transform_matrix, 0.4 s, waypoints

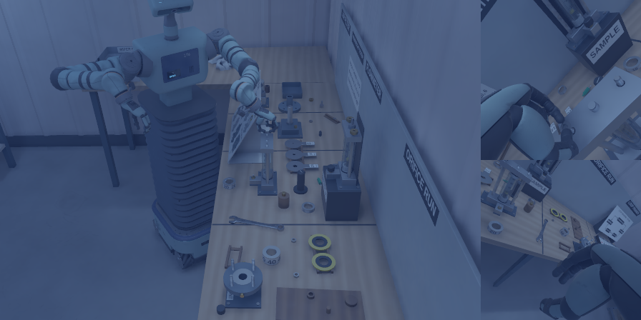R 470 -350 310, 0 1 -100, 94 34 0, 31, tips 13 18 104, 20 61 105, 5 61 106. L 649 95 221, 0 0 -100, -57 -82 0, 5, tips 15 -25 91, 15 -49 92, 6 -38 53. Base. Camera 1922 -783 1148, -71 42 -56, 53 85 -4
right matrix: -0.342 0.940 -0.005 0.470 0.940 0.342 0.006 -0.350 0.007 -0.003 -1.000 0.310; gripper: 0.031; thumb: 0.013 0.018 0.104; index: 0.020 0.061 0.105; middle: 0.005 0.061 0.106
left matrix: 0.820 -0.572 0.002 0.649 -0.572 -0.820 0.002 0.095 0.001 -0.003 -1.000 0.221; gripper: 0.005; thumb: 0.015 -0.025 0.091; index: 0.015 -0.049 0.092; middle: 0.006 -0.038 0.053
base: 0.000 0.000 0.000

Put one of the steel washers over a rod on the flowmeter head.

right matrix: -0.341 0.940 -0.005 0.470 0.940 0.342 0.005 -0.350 0.007 -0.003 -1.000 0.310; thumb: 0.012 0.018 0.105; index: 0.020 0.061 0.106
left matrix: 0.820 -0.572 0.002 0.649 -0.572 -0.820 0.001 0.095 0.001 -0.002 -1.000 0.217; gripper: 0.000; thumb: 0.016 -0.032 0.088; index: 0.016 -0.043 0.088
